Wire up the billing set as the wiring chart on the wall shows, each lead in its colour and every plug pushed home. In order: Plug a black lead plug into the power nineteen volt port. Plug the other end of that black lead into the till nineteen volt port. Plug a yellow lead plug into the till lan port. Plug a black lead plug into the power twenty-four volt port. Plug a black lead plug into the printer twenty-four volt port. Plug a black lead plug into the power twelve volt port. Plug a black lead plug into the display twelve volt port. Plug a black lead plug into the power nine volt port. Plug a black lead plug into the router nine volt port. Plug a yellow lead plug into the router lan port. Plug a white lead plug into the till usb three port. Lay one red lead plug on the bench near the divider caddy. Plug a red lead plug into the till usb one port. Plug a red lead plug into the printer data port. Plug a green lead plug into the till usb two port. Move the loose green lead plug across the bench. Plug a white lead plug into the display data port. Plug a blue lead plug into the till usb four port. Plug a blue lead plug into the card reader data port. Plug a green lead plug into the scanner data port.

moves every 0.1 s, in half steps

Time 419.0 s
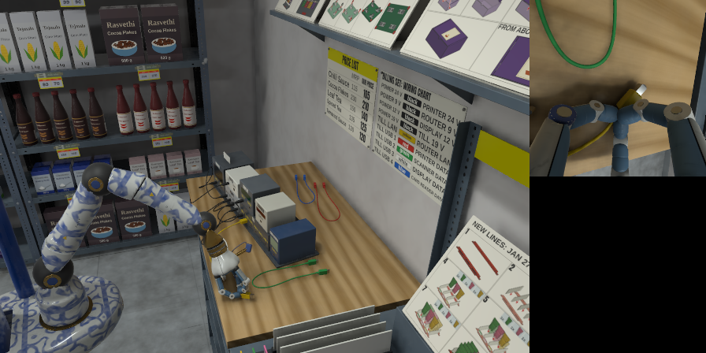C527 R478732497541587473488475404000t500493635i509503629m496507637e382636513

R500504500500502500500i496499499m512489489
Rt500510493m513488488
Rt500511492i495498498m514488487
Rt500510492i495499498
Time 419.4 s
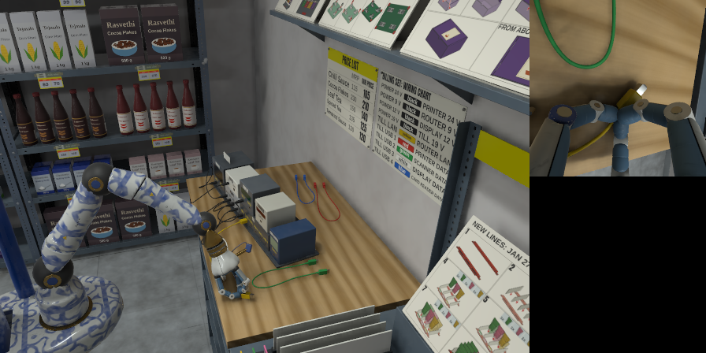C527 R478732497541587472487475404000t500493635i508503629m496507637e382636513

Rt500505494i498501500m508492490
Rt500494497i505505502m495499494
Rt500487498i509507504m487504496
R500500500t500486499i510508504m486505497
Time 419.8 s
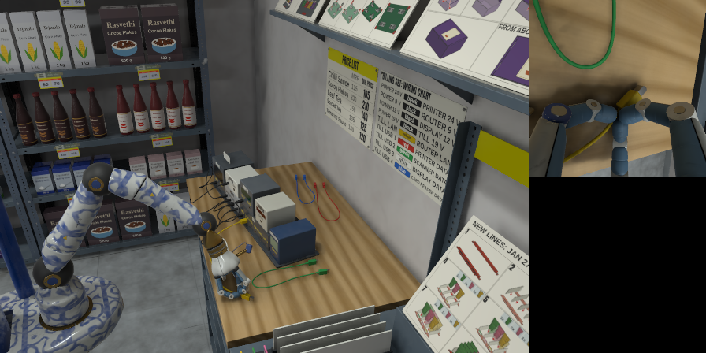C527 R479732497541587472487475404008t500487632i512506630m492507632e382636513

Rt500491500i509506503m488504500
Rt500497500i504503501m495501500
Ri501500500
hold
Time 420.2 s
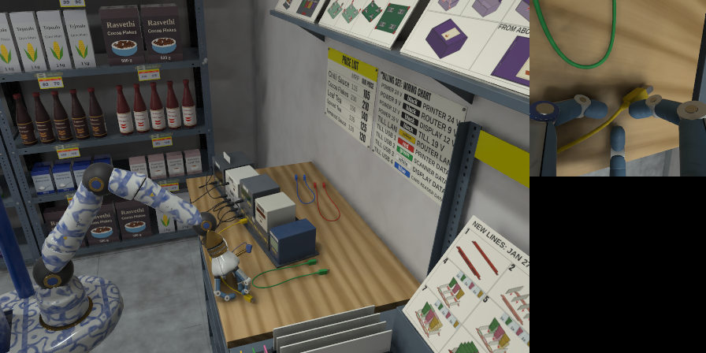C527 R479732497541587472487475404028t500478633i519511632m481511632e382636513

R500496500m500500501
R500492500
R500482500
R500474500
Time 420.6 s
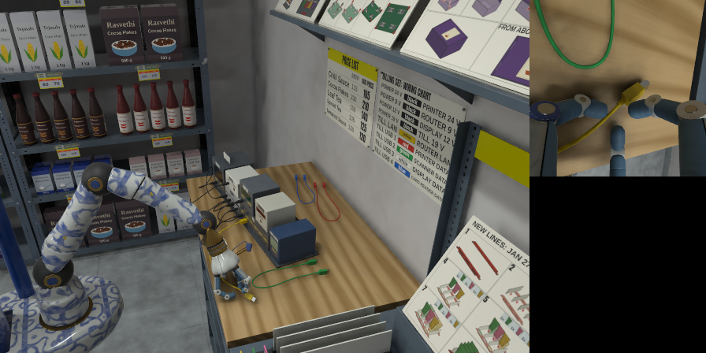C527 R479730497541587472488475404027t500478633i519511632m481511633e381636513

R498464499
R500460500
R500474500
hold
